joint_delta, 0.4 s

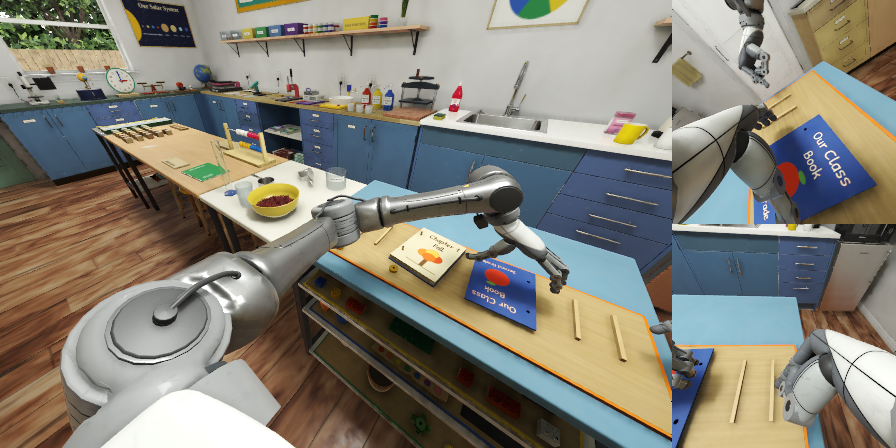R joints 75 79 -76 94 -90 48 -115, 665 -281 83, -3 50 -87, 93 -31 -21, 0, tips 22 48 87, 19 50 134, 6 47 81, -11 36 72. L joints 69 29 -47 90 84 -74 -18, 666 -43 63, -2 -1 -100, -10 99 -1, 104, tips 6 35 118, 25 -137 117, 7 -138 118, -11 -138 113. Torso joints 574. Base. Camera 124 52 488, 63 50 -59, 62 -78 0

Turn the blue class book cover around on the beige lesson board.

R493506504494516497475500t500500500i500501500m500500500r500500500 L509490493492500494483500t500500499i499500500m500500500r500499500
